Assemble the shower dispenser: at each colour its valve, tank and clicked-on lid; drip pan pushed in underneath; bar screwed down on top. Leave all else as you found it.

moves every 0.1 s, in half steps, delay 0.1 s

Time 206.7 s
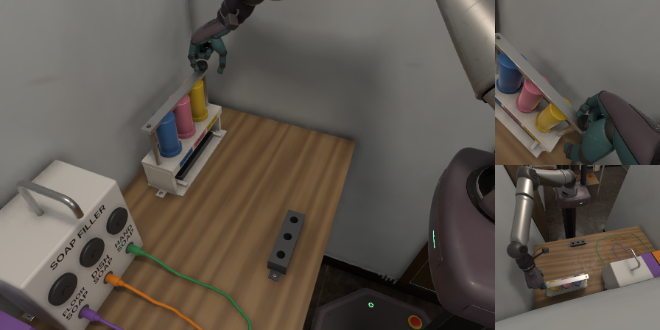C547 R473625456500600499402500517032t515516624i515580626m507544574r490540566l479539560e568546404

R498498518i499499500
R500498518
R502496519i499497499
R506498518i499496499
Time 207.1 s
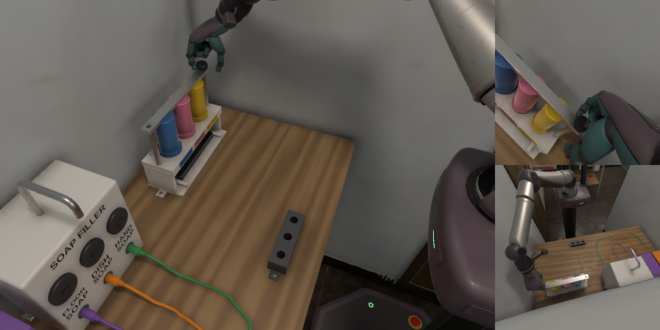C547 R472625458500600499402500517032t515516624i515582626m507544574r490540566l479539560e567548404

R508498516i499495499
R510496517i499493500
R513496515
R517496514i500491500
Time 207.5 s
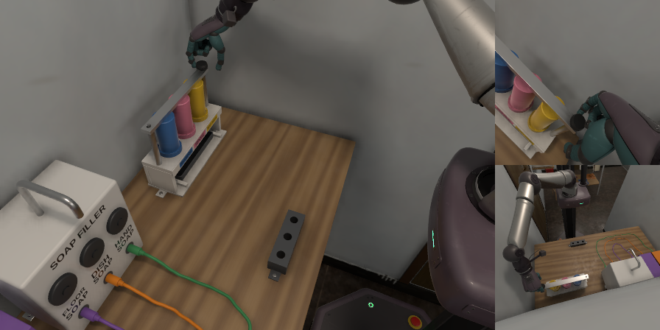C547 R473625461500600499402500517033t515516624i514583625m507544574r490540566l479539560e567549405

R518498512i501489499
R520498509i501488499
R521498505i502486499
R522498501i502485499
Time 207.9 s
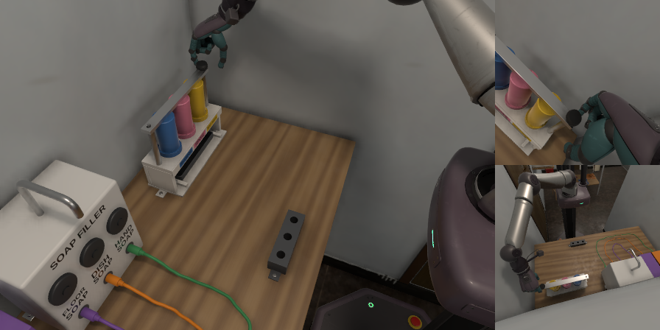C547 R475625463499600500402499518033t515516624i513584625m507544574r490540566l479539560e568549405

R521498497i503484499
R520498492i503484499
R518498486i503486498
R514498483i503491499
